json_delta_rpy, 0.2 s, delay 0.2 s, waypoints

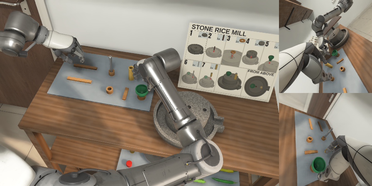R 668 -216 110, -1 0 -100, 56 83 0, 46, tips 12 8 134, 16 94 135, 7 47 80, -11 43 71. L 593 36 229, 26 -16 -95, -21 95 -22, 18, tips 15 -26 134, 17 -75 135, 7 -47 80, -11 -44 72. Camera -23 -406 934, 60 17 -78, 31 -95 2

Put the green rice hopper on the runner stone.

{"right": {"position": {"x": 2.1, "y": 0.8, "z": -13.6}, "rotation": {"roll": 0.0, "pitch": -0.7, "yaw": -0.1}, "grip": 0.44, "thumb": {"thumb_x": 0.3, "thumb_y": 0.7, "thumb_z": 0.0}, "index": {"index_x": 0.0, "index_y": -0.4, "index_z": -0.1}, "middle": {"middle_x": 0.0, "middle_y": -0.8, "middle_z": -0.5}, "ring": {"ring_x": 0.0, "ring_y": -0.2, "ring_z": -0.7}}, "left": {"position": {"x": -0.2, "y": 103.1, "z": 4.5}, "rotation": {"roll": 0.5, "pitch": 0.4, "yaw": 0.0}, "thumb": {"thumb_x": -0.7, "thumb_y": 1.2, "thumb_z": 0.9}, "index": {"index_x": -0.5, "index_y": -0.2, "index_z": 0.3}, "middle": {"middle_x": -0.1, "middle_y": -0.1, "middle_z": 0.2}, "ring": {"ring_x": 0.0, "ring_y": 0.0, "ring_z": 0.1}}}
